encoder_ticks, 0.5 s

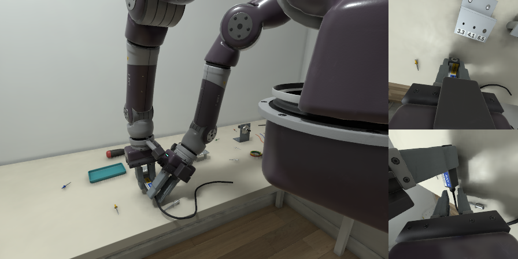R joints -27 60 47 61 120 37 106, 436 129 835, 18 67 -72, -19 -69 -70, 23. L joints -10 67 19 70 0 24 -5, 509 113 835, 1 0 -100, -26 -97 0, 24. Torso joints 827. Base. Camera 46 375 1180, 66 -68 -33, -72 -69 -2
1745,2728,2579,2742,3413,2468,3250,23,1938,2806,2261,2845,2045,2319,1991,24,827,0,0,2048

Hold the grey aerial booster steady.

1739,2588,2674,2846,3482,2500,3170,23,1937,2817,2261,2837,2045,2317,1991,14,827,0,0,2048
